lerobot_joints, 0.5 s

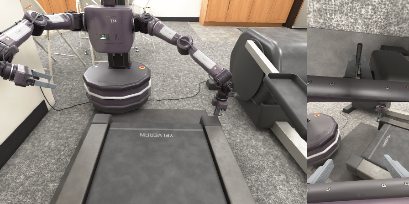R joints 100 19 -136 32 -13 107 -134, 606 -159 486, -45 73 -52, 82 56 8, 110. L joints 65 55 -114 18 -60 38 -23, 395 672 157, 0 -7 -100, 100 2 0, 8. Torso joints 122. Camera 1282 280 844, -83 0 -56, -1 100 1
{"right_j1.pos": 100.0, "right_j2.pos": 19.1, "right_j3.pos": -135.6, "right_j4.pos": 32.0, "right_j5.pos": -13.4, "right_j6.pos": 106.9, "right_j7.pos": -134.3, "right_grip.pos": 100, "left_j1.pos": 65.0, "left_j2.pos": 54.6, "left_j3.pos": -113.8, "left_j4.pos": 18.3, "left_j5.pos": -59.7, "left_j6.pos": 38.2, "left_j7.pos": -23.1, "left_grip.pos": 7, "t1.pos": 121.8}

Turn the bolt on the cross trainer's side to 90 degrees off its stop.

{"right_j1.pos": 100.0, "right_j2.pos": 19.1, "right_j3.pos": -135.6, "right_j4.pos": 32.0, "right_j5.pos": -13.4, "right_j6.pos": 106.9, "right_j7.pos": -134.3, "right_grip.pos": 100, "left_j1.pos": 64.4, "left_j2.pos": 54.5, "left_j3.pos": -112.0, "left_j4.pos": 17.6, "left_j5.pos": -58.7, "left_j6.pos": 37.8, "left_j7.pos": -21.6, "left_grip.pos": 0, "t1.pos": 121.8}
